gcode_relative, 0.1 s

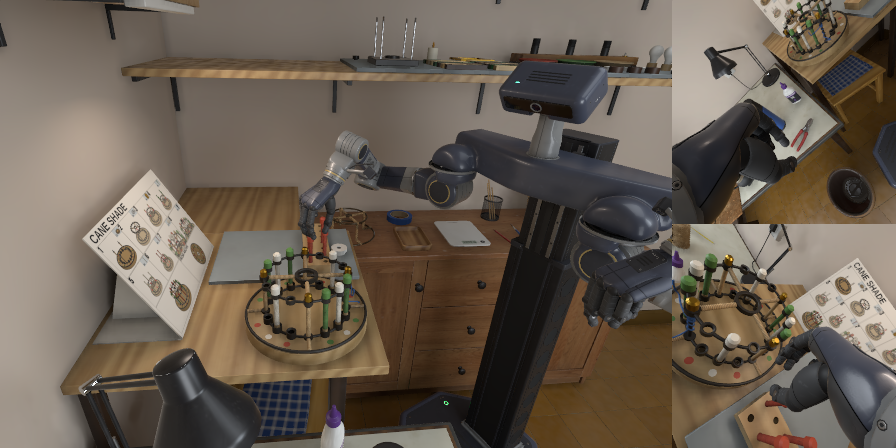R 443 -302 166, 2 0 -100, 99 15 2, 28, tips 15 25 124, 24 69 126, 7 68 125, -10 40 63, -21 39 58. L 248 299 231, 0 -1 -100, -82 57 0, 7, tips 15 -31 125, 15 -62 125, 6 -44 74, -10 -41 66, -21 -39 59. Base. Camera 892 497 639, -48 -76 -44, -85 52 3

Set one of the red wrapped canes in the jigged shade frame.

T1 G91 G1 X-1.4 Y-15.1 Z-0.6 A-0.1 B0.3 C-0.8 S28.1
T1 M100 (ring) 0.0 -0.1 1.3
T2 G91 G1 X0.0 Y0.0 Z0.0 A0.0 B0.0 C0.0 S6.7
